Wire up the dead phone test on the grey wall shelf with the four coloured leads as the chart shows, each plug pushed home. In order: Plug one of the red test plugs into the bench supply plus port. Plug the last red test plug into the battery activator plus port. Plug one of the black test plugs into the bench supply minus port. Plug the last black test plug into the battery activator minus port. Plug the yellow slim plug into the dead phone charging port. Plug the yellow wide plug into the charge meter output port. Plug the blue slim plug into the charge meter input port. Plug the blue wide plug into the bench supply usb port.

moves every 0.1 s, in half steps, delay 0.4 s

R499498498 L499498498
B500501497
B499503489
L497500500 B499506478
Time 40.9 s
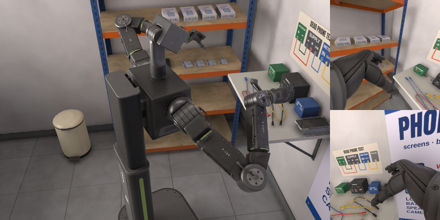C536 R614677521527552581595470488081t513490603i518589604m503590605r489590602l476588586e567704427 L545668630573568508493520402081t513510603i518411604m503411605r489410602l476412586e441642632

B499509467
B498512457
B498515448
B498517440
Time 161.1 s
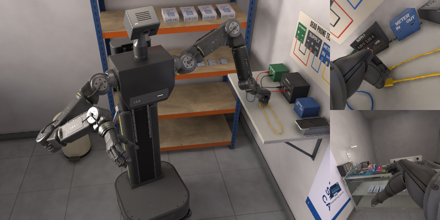C536 R465678434579552469484470406081t513490603i518589604m503590605r489590602l476588586e372704485 L632748595522598498410520462000t518463568i515460605m505463563r492467556l481468550e576648621

L448428560e438422524
L441432583
L444448603
L457468619
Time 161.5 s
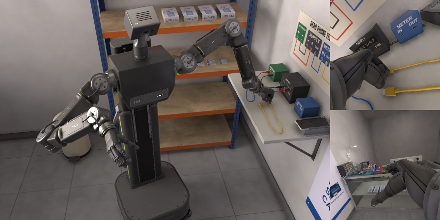C536 R465678434579552469483470406081t513490603i518589604m503590605r489590602l476588586e372704485 L636744596522598498410520462000t518463568i515460605m505463563r492467556l481468550e575646621

L470486629
L478498636
L482502637
L483504636
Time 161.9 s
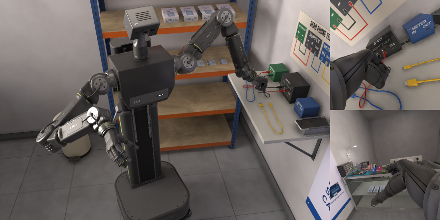C536 R465678434579552469483470406081t513490603i518589604m503590605r489590602l476588586e372704485 L628733609523597498410520462000t518463568i515460605m505463563r492467556l481468550e563634626

L486510634
L491522627e459548545
L497534615
L505544599
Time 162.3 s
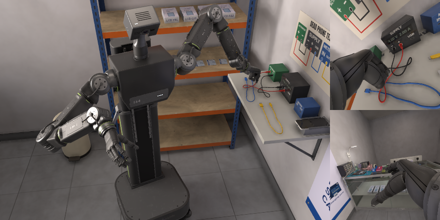C536 R465677434580552469484470406081t513490603i518589604m503590605r489590602l476588586e372704485 L624732631522597498410520462000t518463568i515460605m505463563r492467556l481468550e551633635

L508544578
L508534555
L506522533
hold
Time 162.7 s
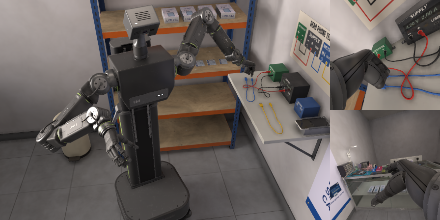C536 R465677434580552469484470406081t513490603i518589604m503590605r489590602l476588586e372704485 L622735653522597498410520462000t518463568i515460605m505463563r492467556l481468550e542641644

hold
hold
hold
hold
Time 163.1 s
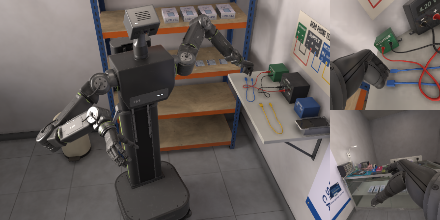C536 R465677434579552469484470406081t513490603i518589604m503590605r489590602l476588586e372704485 L624742665522598498410519462000t518463568i515460605m505463563r492467556l481468550e541651648

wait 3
L502504499500496500500
L500510500500490500500
L500514500500486500500
L500516500500484500500
L500516500500484500500
